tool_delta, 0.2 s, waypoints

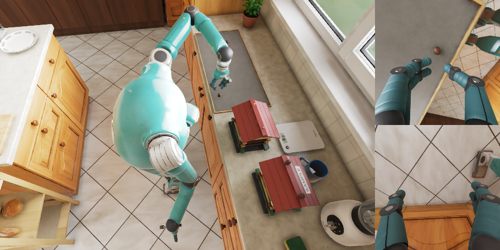R -84 1452 79, 0 100 1, -13 0 99, 126, tips 0 -75 146, 12 74 147, -12 74 147. L 177 899 778, -1 100 0, -89 -1 -45, 23, tips 0 21 146, 12 -20 147, -12 -20 147. Base. Camera 1866, 0 86 50, 100 0 0

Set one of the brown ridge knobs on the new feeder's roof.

R500500500i500500500m500500500 L507500508500500500501t500500500i500500500m500500500 B500500500
